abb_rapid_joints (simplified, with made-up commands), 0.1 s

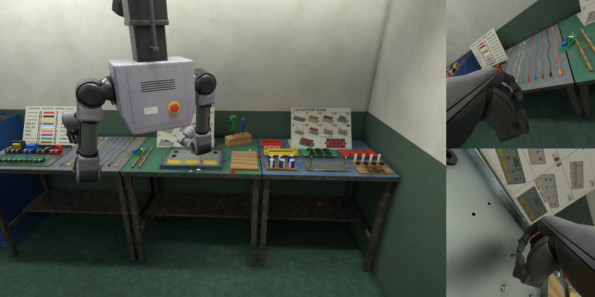R joints 9 3 72 -37 -60 36, 494 -396 816, -18 -32 -93, 86 -50 1, 0, tips 16 36 108, 22 54 110, 5 43 67, -12 41 60, -27 39 54. L joints 2 12 125 10 -89 6, 459 308 1007, 0 0 -100, -100 0 0, 6, tips 16 -31 108, 22 -61 109, 5 -43 74, -11 -40 66, -27 -38 60. Torso joints 552. Base. Camera -1110 245 1599, 82 -40 -40, -45 -90 -1
T_ROB_R: MoveAbsJ [9.4,2.6,71.7,-37.0,-60.4,35.9], v10, fine, tool0;
T_ROB_R: g_MoveTo 0.0;
T_ROB_R: Set_thumb [16.0,36.5,108.0];
T_ROB_R: Set_index [21.5,54.4,110.0];
T_ROB_R: Set_middle [5.0,43.4,67.4];
T_ROB_R: Set_ring [-11.5,41.0,59.7];
T_ROB_R: Set_little [-27.4,38.7,54.2];
T_ROB_L: MoveAbsJ [2.3,11.5,124.7,9.6,-89.4,6.3], v10, fine, tool0;
T_ROB_L: g_MoveTo 6.1;
T_ROB_L: Set_thumb [15.7,-31.2,108.1];
T_ROB_L: Set_index [22.2,-61.3,109.5];
T_ROB_L: Set_middle [5.0,-43.5,74.1];
T_ROB_L: Set_ring [-11.3,-39.9,65.6];
T_ROB_L: Set_little [-27.0,-37.6,59.5];
Set_torso [552.4];
Set_base [0.0,0.0,0.0];

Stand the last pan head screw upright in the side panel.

T_ROB_R: MoveAbsJ [9.5,2.8,71.0,-37.1,-60.0,36.4], v30, fine, tool0;
T_ROB_R: g_MoveTo 0.5;
T_ROB_R: Set_thumb [16.0,38.9,106.7];
T_ROB_R: Set_index [21.6,52.0,108.0];
T_ROB_R: Set_middle [5.0,43.5,67.3];
T_ROB_R: Set_ring [-11.5,41.0,59.6];
T_ROB_R: Set_little [-27.1,38.8,54.1];
T_ROB_L: g_MoveTo 6.0;
T_ROB_L: Set_thumb [15.8,-31.9,108.1];
T_ROB_L: Set_index [22.2,-60.5,109.4];
T_ROB_L: Set_middle [5.0,-43.4,73.9];
T_ROB_L: Set_ring [-11.3,-39.9,65.7];
T_ROB_L: Set_little [-27.3,-37.3,58.9];
Set_base [0.0,-0.1,0.0];
